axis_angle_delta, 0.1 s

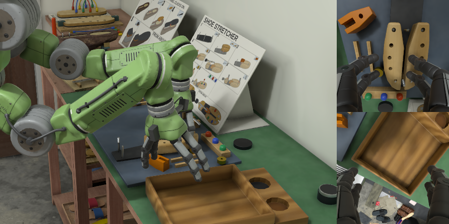R 403 -350 143, 23 -1 -97, 50 -86 12, 126, tips 18 -74 147, 18 74 147, -18 74 147, -18 -74 147. L 543 -76 61, -1 0 -100, 5 100 0, 55, tips 18 36 147, 18 -35 147, -18 -34 146, -18 36 146. Base. Camera -99 -1367 816, 39 82 -43, 91 -42 2

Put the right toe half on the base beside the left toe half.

right position: 0.0 0.0 0.0; rotation: -0.97 0.23 0.00 0.1
left position: 0.0 -0.1 0.0; rotation: -0.54 0.84 0.11 0.2; gripper: 5.4; thumb: 0.0 -0.2 0.0; index: 0.0 -0.1 0.0; middle: 0.0 0.0 0.0; ring: 0.0 0.4 0.1
base: 0.0 0.0 0.0
